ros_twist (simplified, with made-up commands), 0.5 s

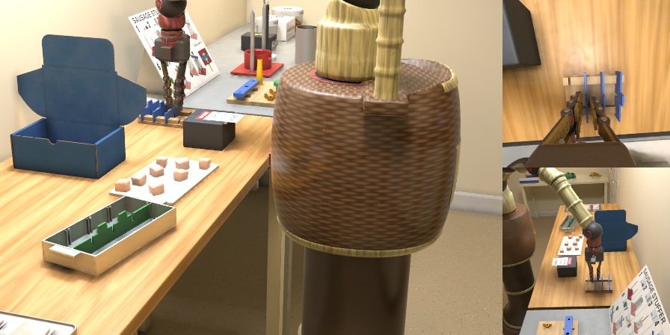R 540 -534 65, 0 0 -100, 98 -20 0, 16. Camera 51 1584 673, 11 -93 -35, -99 -13 1

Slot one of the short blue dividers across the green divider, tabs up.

twist: {linear: {x: -0.001, y: 0.002, z: 0.000}, angular: {x: 0.00, y: 0.00, z: 0.00}}
gripper: {position: 0.000}
